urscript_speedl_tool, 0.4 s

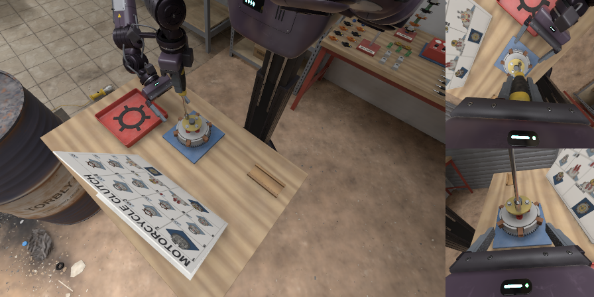R -153 603 488, 64 54 -55, -65 0 -76, 110. L -108 435 447, 0 100 0, 14 0 99, 29. Base. Camera 1539, 4 88 47, 100 -4 0

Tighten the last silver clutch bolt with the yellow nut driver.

speedl(in_tool([0.000, 0.000, 0.000, 0.00, 0.00, 0.00]), a=5) # right
rq_move(1) # right
speedl(in_tool([-0.002, 0.002, 0.001, 0.00, 0.01, 2.09]), a=5) # left
rq_move(254) # left
set_base([0.000, 0.000, 0.000])
